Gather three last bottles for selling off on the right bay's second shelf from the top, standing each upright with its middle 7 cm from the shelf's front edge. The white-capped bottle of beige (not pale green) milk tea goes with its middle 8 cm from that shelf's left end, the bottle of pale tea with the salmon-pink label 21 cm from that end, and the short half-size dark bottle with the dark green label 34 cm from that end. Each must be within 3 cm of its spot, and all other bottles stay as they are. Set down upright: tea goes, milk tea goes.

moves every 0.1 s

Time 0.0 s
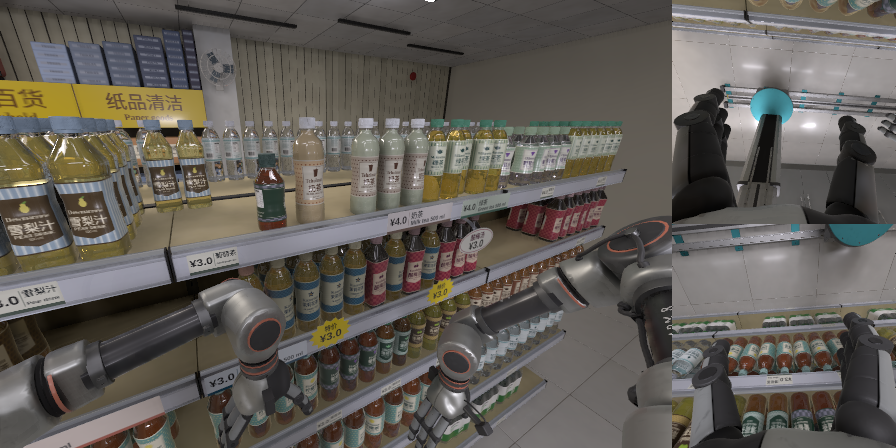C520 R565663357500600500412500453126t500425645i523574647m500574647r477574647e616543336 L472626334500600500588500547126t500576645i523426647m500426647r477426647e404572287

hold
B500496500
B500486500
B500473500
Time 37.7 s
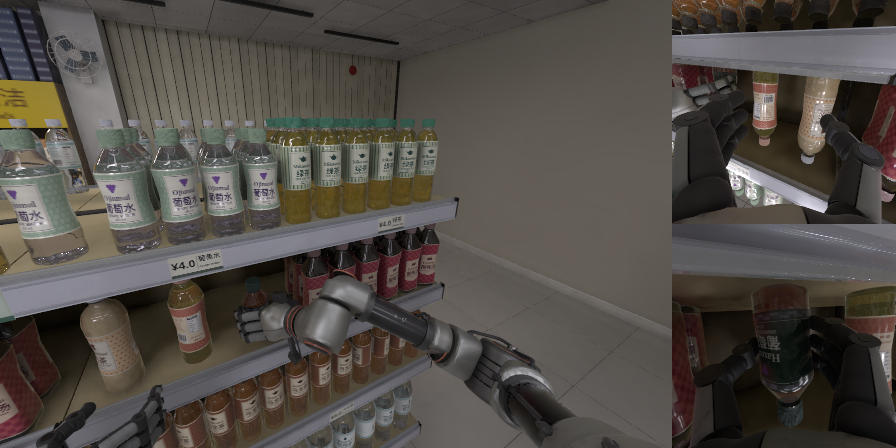C520 R456601382428534560436500423052t500465645i523534647m500535646r477532646e579606344 L417603323494516599400500494085t500553645i523449647m500450647r477449647e370619209

L473517482500510500500e478467444
L482512488500507500500e489477463
L490507494e495489482
Le499497495
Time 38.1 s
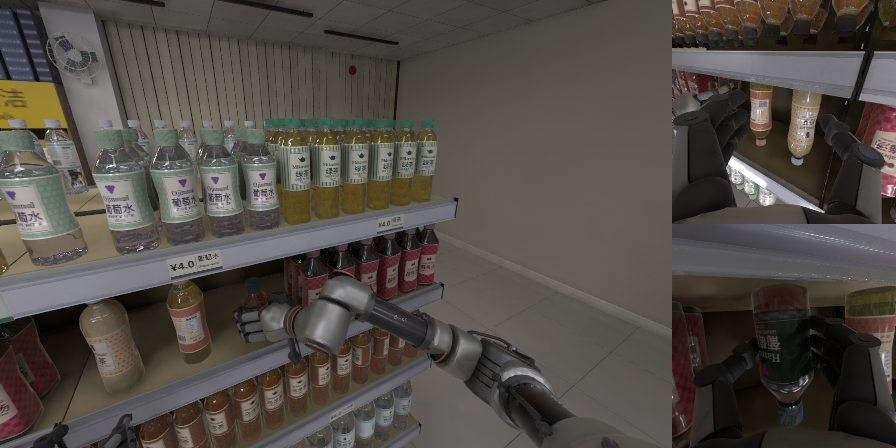C520 R456602382428534560436500423052t500465645i523534647m500535646r477532646e578606344 L410608318503516599400500503085t500553645i523449647m500450647r477449647e363609191

hold
hold
R500501499t500518496i500487497m500490498r500494498
R500502499t500506499i500496499m500497499r500498499
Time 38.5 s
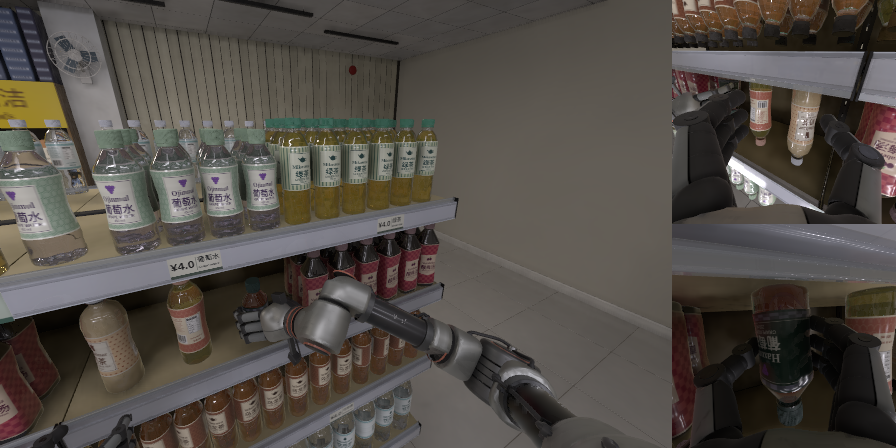C520 R456602381428534560436500423053t500465645i523534647m500535646r477532646e578606344 L410608318502516599400500502085t500553645i523449647m500450647r477449647e364609191

R500502500t500499500i500501500m500501500r500501500
Rt500499500i500501500m500501500r500501500
Rt500499500i500502500m500502500r500502500
Rt500499500i500502500m500502500r500502500
Rt500495500i500505500m500506500r500507500
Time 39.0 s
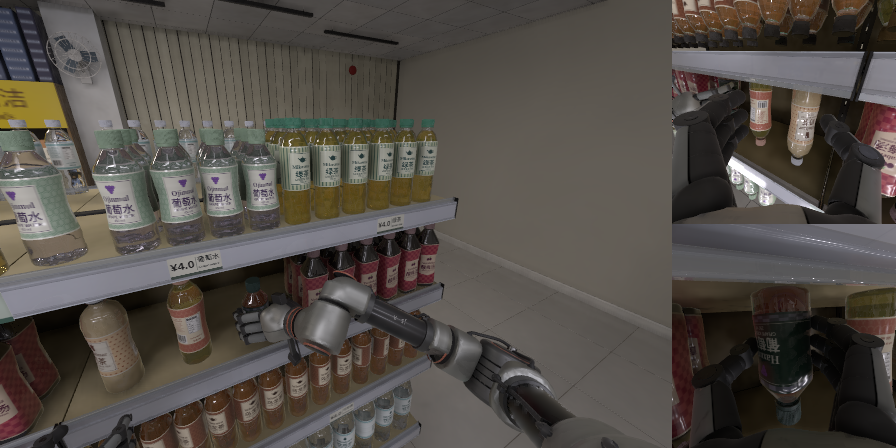C520 R456602382428534560436500423058t500462645i523537646m500538646r477534646e578607344 L410608318502516599400500502085t500553645i523449647m500450647r477449647e364609191

Rt500488499i500510500m500510500r500512500
Rt500485499i500513500m500513500r500515500
R501500499t500489500m500509500r500511501
R507498492
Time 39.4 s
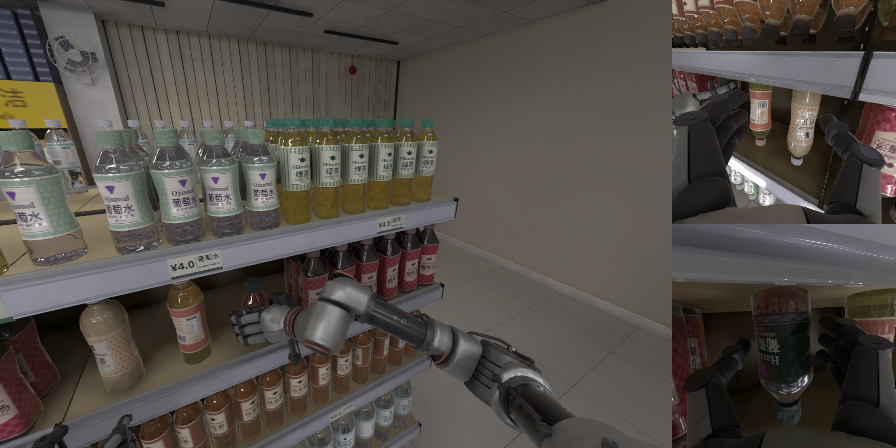C520 R456602381428534560436500423082t500449645i523549647m500549646r477548646e578607344 L410608318502516599400500502085t500553645i523449647m500450647r477449647e364609191

R514496484e514498498
R521497476r500501500e521498495
R526497471e526498493
R530498470500499500500e531496491
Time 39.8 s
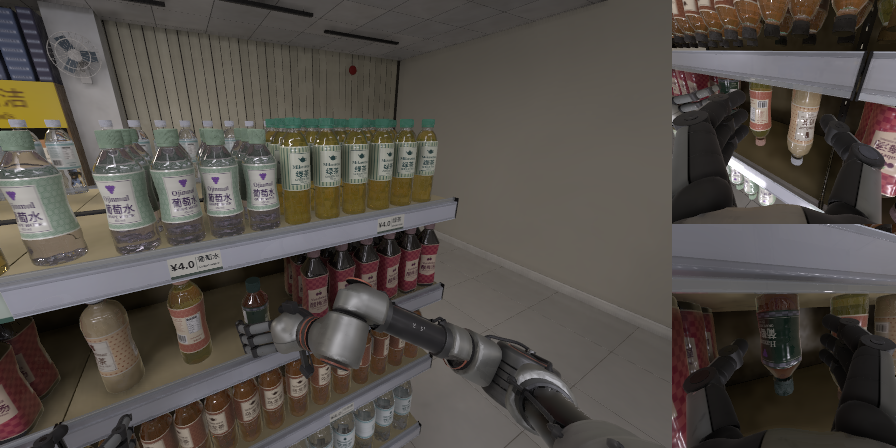C520 R464601372428534560436500423085t500447645i523551647m500550646r477551647e587606342 L410608318502516599400500502085t500553645i523449647m500450647r477449647e364609191

R531499472500497500500e535492489
R532499474500496500500e540487488
R532499477500495500500
R527500482500495500500
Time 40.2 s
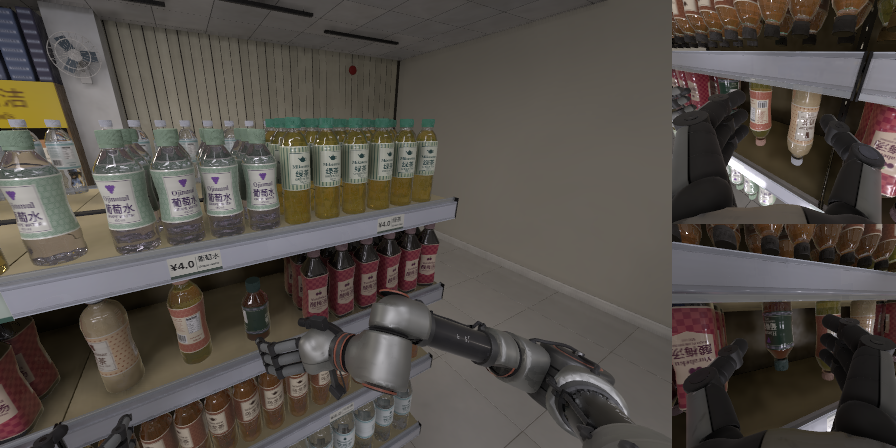C520 R478601360425534556440501420086t500447645i523551647m500551646r477551647e603601336 L410608318503516599400500503085t500553645i523449647m500450647r477449647e364609191

R519500488500497500500
R510500494500498500500
hold
hold
